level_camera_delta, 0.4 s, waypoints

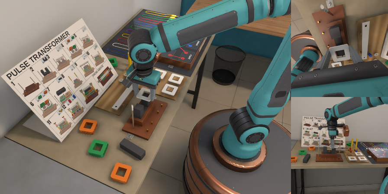R -7 630 646, 3 100 7, -91 0 42, 57. Camera 726, 0 70 71, 100 0 0

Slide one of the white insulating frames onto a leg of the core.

R500504501500500500490
